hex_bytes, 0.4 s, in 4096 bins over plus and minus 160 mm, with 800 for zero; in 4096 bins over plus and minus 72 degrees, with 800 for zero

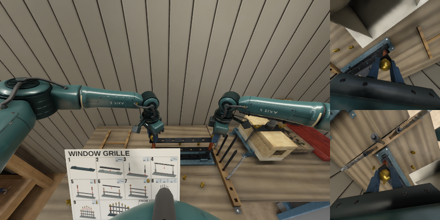R 238 428 344, 0 100 0, -33 0 -94, 27. L -58 428 342, 0 100 -1, -69 0 73, 27. Base. Camera 620, 0 60 80, 100 0 0

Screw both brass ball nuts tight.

8017FA8028037FF844D548037F88017FD800843D53800800800
